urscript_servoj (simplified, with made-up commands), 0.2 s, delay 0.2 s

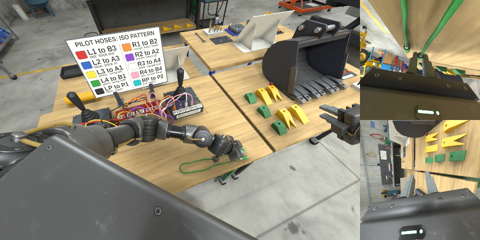R joints 79 65 -88 116 -20 -28 -20, 635 -302 305, 83 35 -44, -20 -56 -81, 27. L joints 45 9 -82 86 -18 -41 63, 526 -118 28, 48 -57 -67, 77 64 0, 13. Torso joints 805. Base. Head 25 53. Camera 118 31 692, 54 26 -80, 42 -91 0
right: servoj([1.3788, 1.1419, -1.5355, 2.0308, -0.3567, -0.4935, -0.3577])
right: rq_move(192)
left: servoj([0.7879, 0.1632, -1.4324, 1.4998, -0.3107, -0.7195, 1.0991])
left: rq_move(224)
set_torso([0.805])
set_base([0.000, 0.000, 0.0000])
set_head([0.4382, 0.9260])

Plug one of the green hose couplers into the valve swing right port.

right: servoj([1.3800, 1.1415, -1.5354, 2.0319, -0.3585, -0.4948, -0.3563])
left: servoj([0.8373, 0.3512, -1.4172, 1.7945, -0.4494, -0.8096, 1.1215])
left: rq_move(254)
set_head([0.4371, 0.9260])
